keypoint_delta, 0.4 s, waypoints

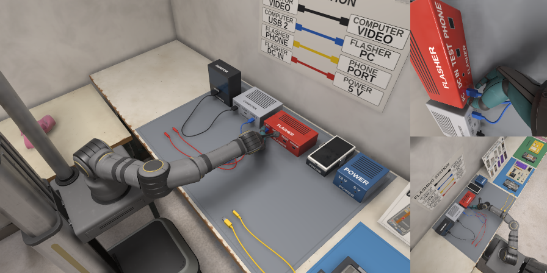R 148 760 767, 32 8 95, 5 99 -10, 15, tips 13 20 104, 13 59 105, 5 36 60. Base. Camera 796, -7 70 71, 99 11 0

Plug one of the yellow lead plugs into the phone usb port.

R453430418500504499499495500t500500500i500501500m500500502 B500500500
